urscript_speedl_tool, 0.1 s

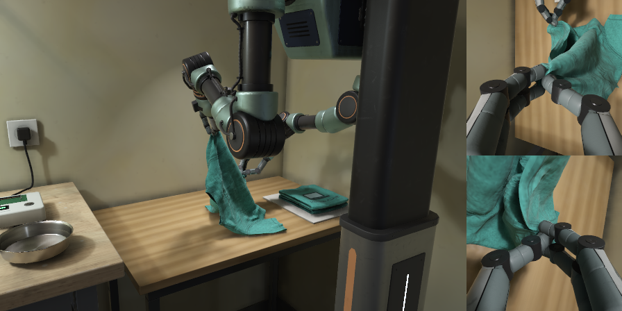R 42 380 1272, -65 72 -23, -71 -48 52, 0, tips 0 0 143, 12 2 147, -12 -5 143. L -61 200 1131, 13 80 58, 44 48 -76, 0, tips 0 6 146, 12 -6 148, -12 -6 147. Base. Camera 520, 0 24 97, 100 -1 0

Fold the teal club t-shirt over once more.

speedl(in_tool([0.011, -0.046, -0.002, 0.01, -0.02, 0.59]), a=5) # right
rq_move(255) # right
set_thumb([0.000, 0.000, 0.000]) # right
set_index([0.000, 0.000, 0.000]) # right
set_middle([0.000, 0.000, 0.000]) # right
speedl(in_tool([0.017, -0.069, -0.063, 0.23, 0.05, 0.06]), a=5) # left
rq_move(255) # left
set_thumb([0.000, 0.000, 0.000]) # left
set_index([0.000, 0.000, 0.000]) # left
set_middle([0.000, 0.000, 0.000]) # left
set_base([0.000, 0.000, 0.00])
